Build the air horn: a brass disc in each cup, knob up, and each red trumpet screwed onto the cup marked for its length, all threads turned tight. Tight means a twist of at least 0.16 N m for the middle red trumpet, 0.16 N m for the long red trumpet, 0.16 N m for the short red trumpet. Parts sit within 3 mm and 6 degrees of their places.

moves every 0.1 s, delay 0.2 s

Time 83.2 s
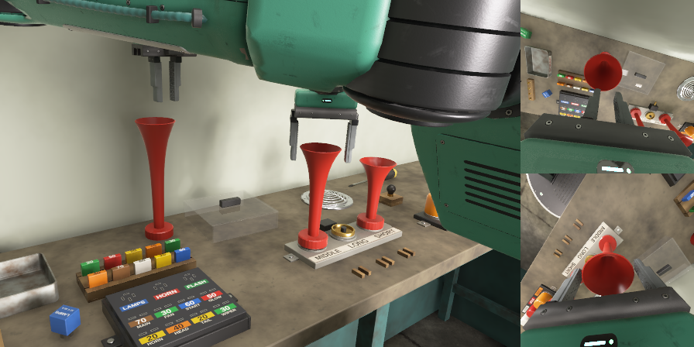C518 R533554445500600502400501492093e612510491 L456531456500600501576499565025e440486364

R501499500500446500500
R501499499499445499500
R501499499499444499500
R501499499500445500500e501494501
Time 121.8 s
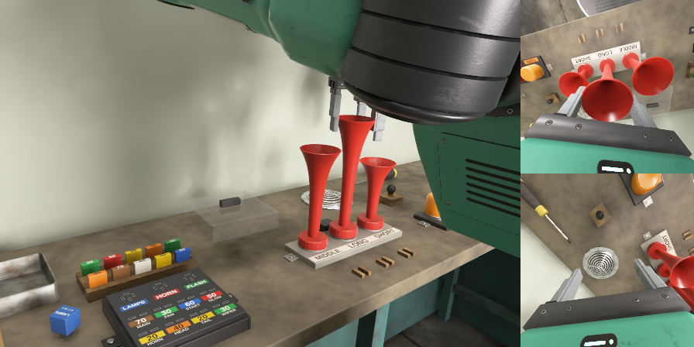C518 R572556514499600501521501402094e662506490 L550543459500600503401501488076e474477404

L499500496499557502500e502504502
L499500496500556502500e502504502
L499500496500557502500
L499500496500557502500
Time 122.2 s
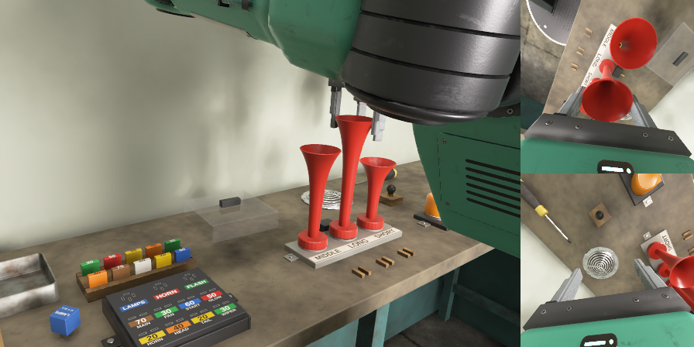C518 R572556514499600501521501402094e662506490 L550543459500600502424499565076e474480404

L499500496500557502500
L499500496500556502500
L499500496500557502500
L499500496500557501500
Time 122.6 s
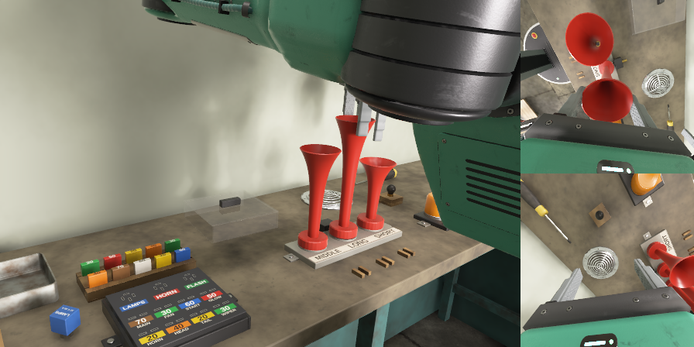C518 R572556514499600501521501402094e662506490 L550543459500600502496498600075e474483404

L499500496499556501500
L499500496499557502500
L499500496499557502500
L499500496499556502500
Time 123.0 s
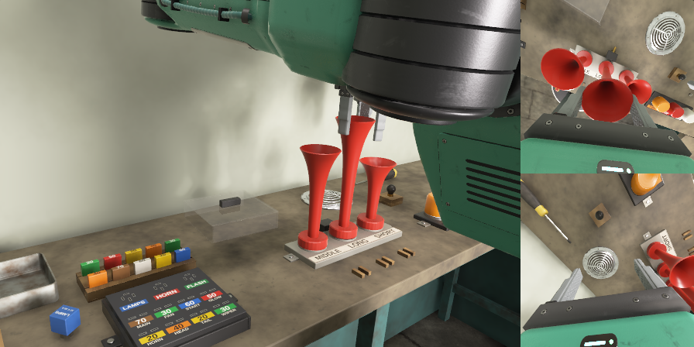C518 R572556514499600501521501402094e662506490 L550543459500600503572498570075e473486404

L499500496499556503500
L499500496499556503500
L499500496499555502500
L499500496499546502500e502499501
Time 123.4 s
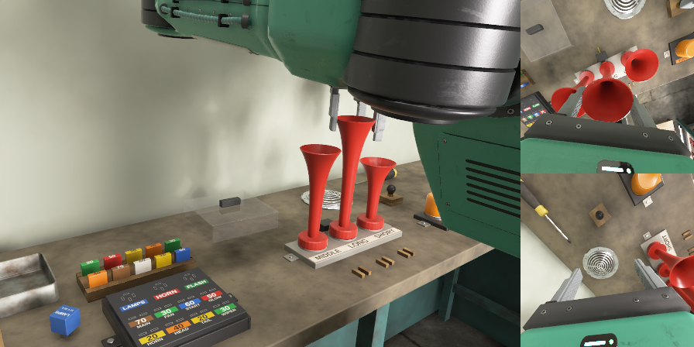C518 R572556514499600501521501402094e662506490 L550543459500600503600500494076e473488405

L499500496500535502517e502498501
L499500496500522502500e503501502
L499500497500510501500
hold
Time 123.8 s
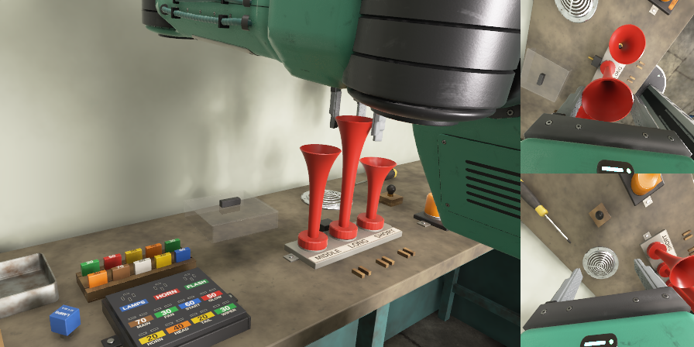C518 R572556514499600501521501402094e662506490 L550543459500600502579501439089e473488405

L500499499
hold
hold
hold
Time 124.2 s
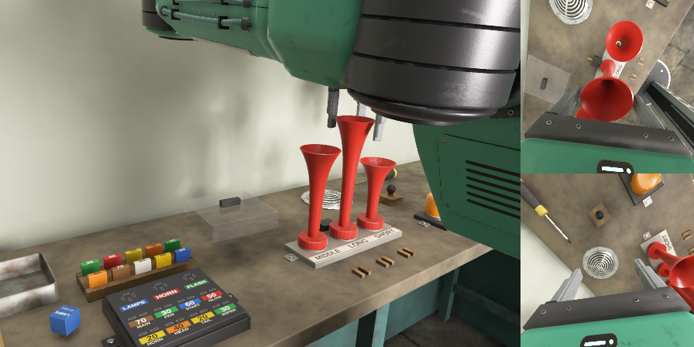C518 R572556514499600501521501402094e662506489 L550543458499600502576501435093e473488405

hold
L500499499501477500500
L500499499501454499500
L500499498501446499500
L499499498501445499500
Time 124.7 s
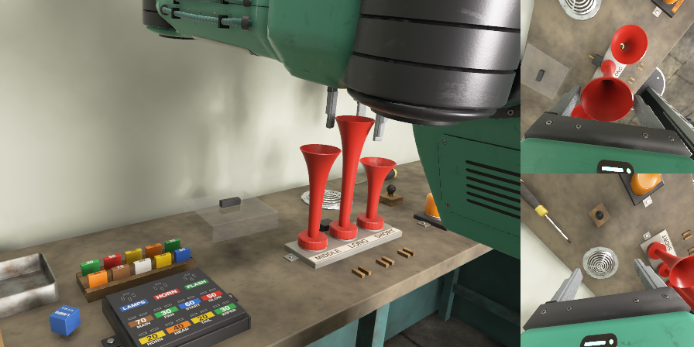C518 R572556514499600501521501402094e662506490 L550543458499600502589502454093e474488405

L499499498501445499500
L499499498500445499500
L500499499501445499500
L500500499501445499500
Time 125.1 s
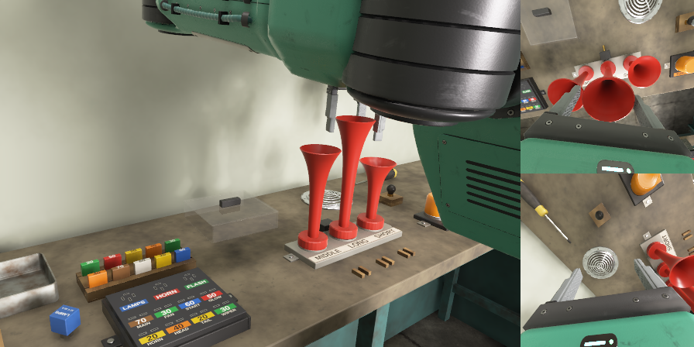C518 R572556514499600501521501402094e662506490 L550543458499600502594500534093e474487405

L500499498501445498500
L499499499501445499500e500493499
L499499499501445499500
L500499498501445499500
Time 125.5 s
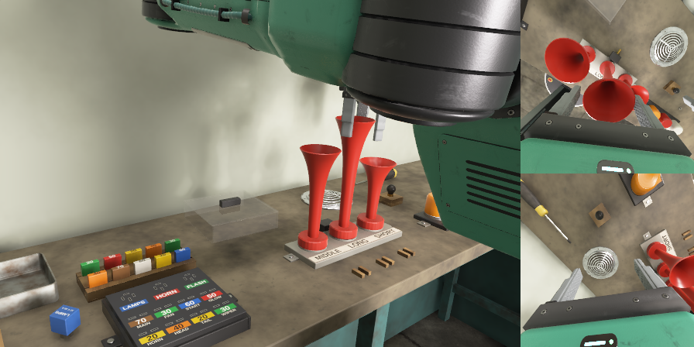C518 R572556514499600501521501402094e662506490 L550543458499600502538499593093e474486405

L500499498501445499500
L500499498501445499500
L500499499501444499500
L499499498501445499500
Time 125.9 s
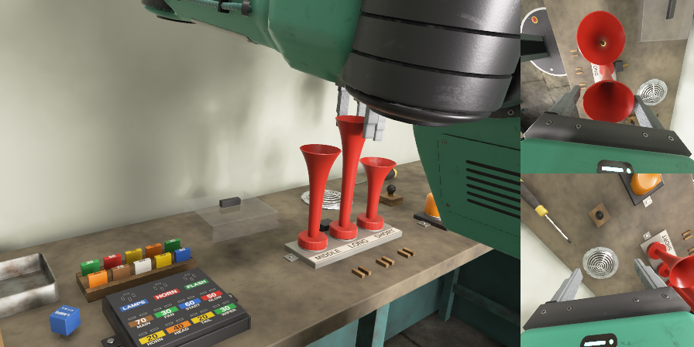C518 R572556514499600501521501402094e662506490 L550543458499600502457498590093e474482404

L499499498501446499500
L500499498501445499500
L500499499501445499500
L500499499501445499500
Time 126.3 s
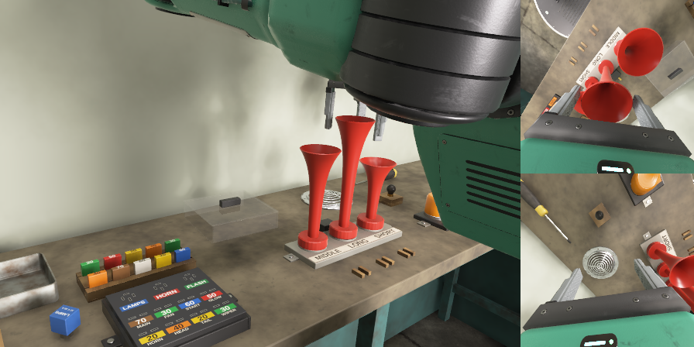C518 R572556514499600501521501402094e662506490 L550543458499600502404499529093e474480404

L499499498501444499500e503491500
L499499498501445499500
L500499498501445499500
L500500499500447499500
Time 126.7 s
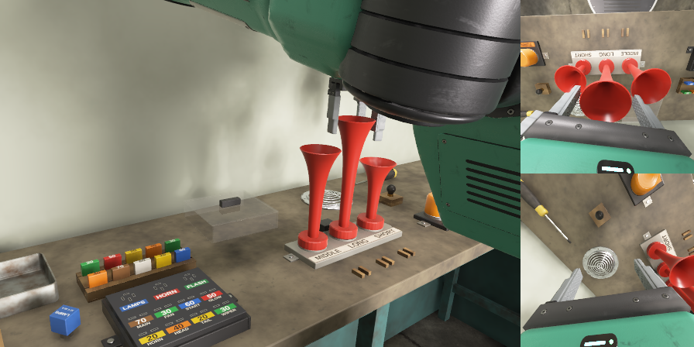C518 R572556514499600501521501402094e662506490 L550543458499600502414500449093e475477404

L500499499500455499500
L499499498501466499479
L499499498501480500500
L499499498500492500500
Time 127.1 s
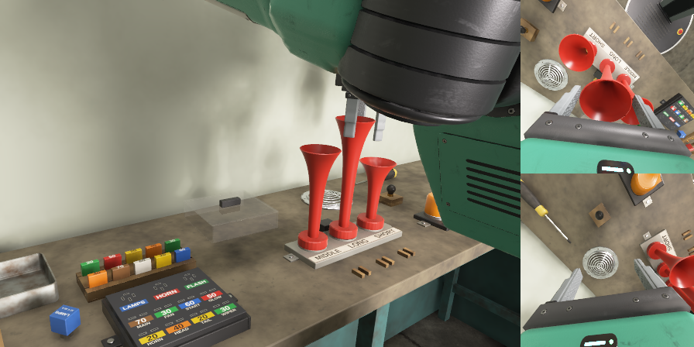C518 R572556514499600501521501402094e662506490 L550543458499600502469502405093e476473403

hold
hold
hold
hold
hold
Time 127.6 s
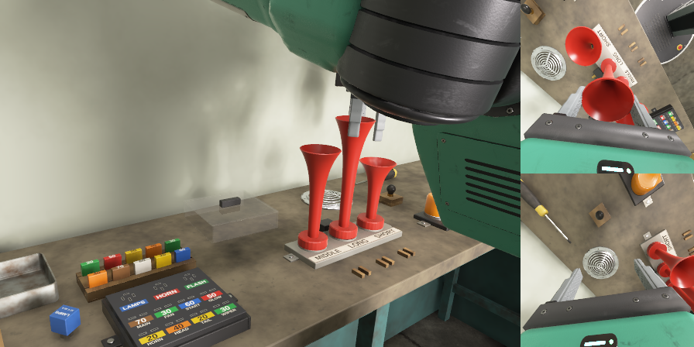C518 R572556514499600501521501402094e662506490 L549543459499600502481502402076e476472403

hold
L501499495499523501500
L501499495499546501500
L501499495499555501500
L500499495499556501500
L500499494498555502500
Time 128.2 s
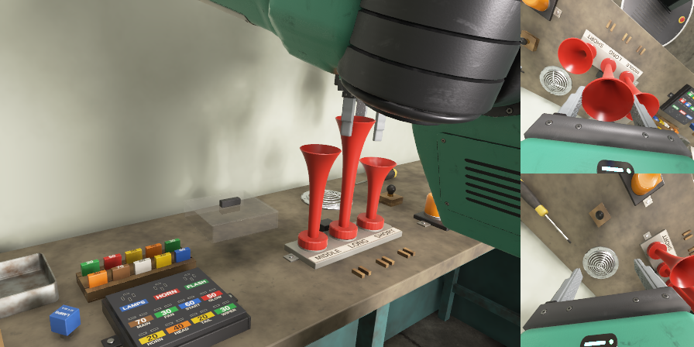C518 R572556514499600501521501402094e662506489 L549543459500600503442502418076e475474403

L500499494499555502500
L500499494499557502500
L499499494499556502500e501507502
L499500494499556502500e502505502
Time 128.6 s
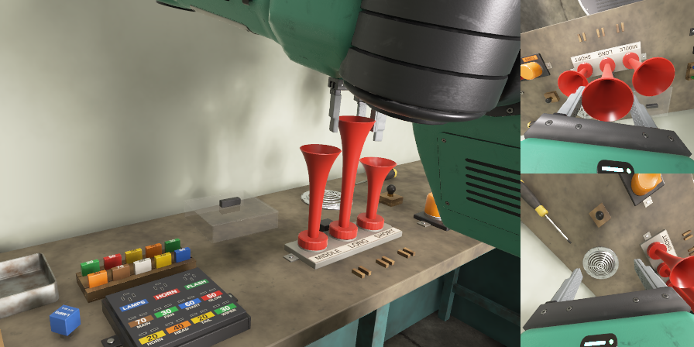C518 R573556515499600501521501402094e663506489 L550543460500600503401500486076e474478404

L498500494499556503500
L498500494499556503500
L497500495500557503500
L497500495500556503500
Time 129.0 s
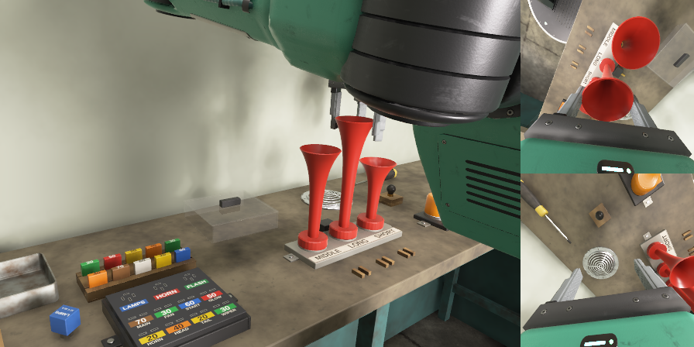C518 R573556514499600501521501402094e662506490 L550543459501600502422500563076e474481404

L497499495501556503500
L497499496501556502500
L497500496501555502500
L497500496501555502500
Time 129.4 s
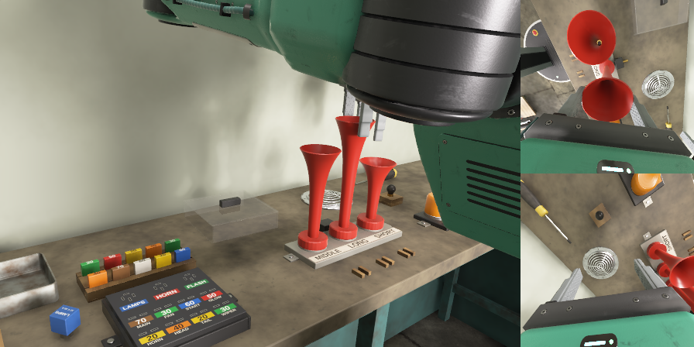C518 R573556514499600501521501402094e662506490 L550543459500600501493499600076e474484405

L497500497500553501500
L498500497500545501500
L498500497500535501500
L498500497500530501500
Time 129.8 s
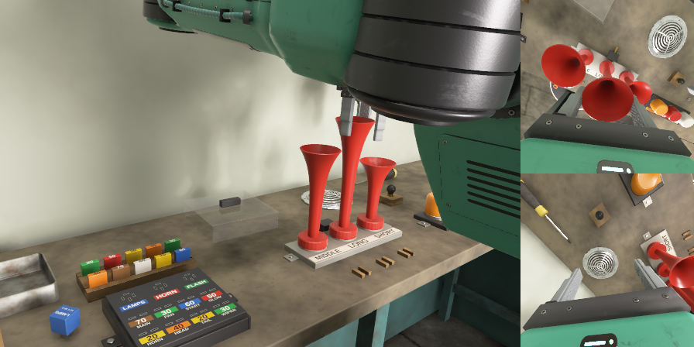C518 R572556514499600501521501402094e662506490 L550543459500600502565499576076e474486405

L498500497499529501500
L498500497499529501500
L498500497499529501500e502498501
L498500497499529502500
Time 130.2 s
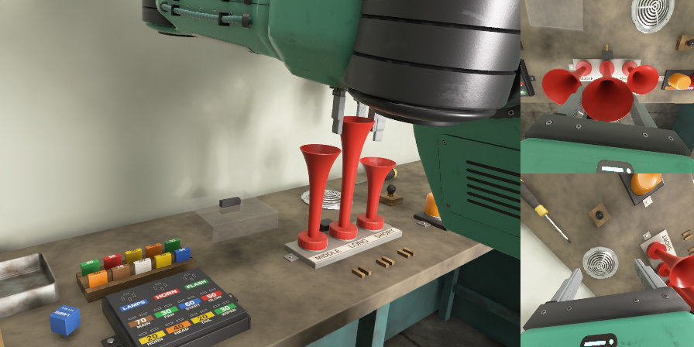C518 R572556514499600501521501402094e662506490 L550543459500600502591499540076e473487405

L498499498499528502500
L499499499500493500500
L500499497
hold
